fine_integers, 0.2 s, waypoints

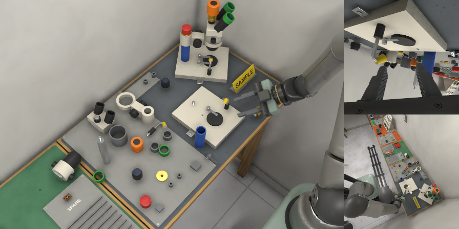R 428 -184 93, 63 60 -50, -77 57 -29, 44. Base. Camera 113 512 1118, 37 -42 -83, -74 -67 1
42836,-18381,9307,-11029,17945,2550,4390,0,0,0

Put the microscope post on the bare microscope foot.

45490,-13393,11909,-13872,17164,2425,4390,2,10,0
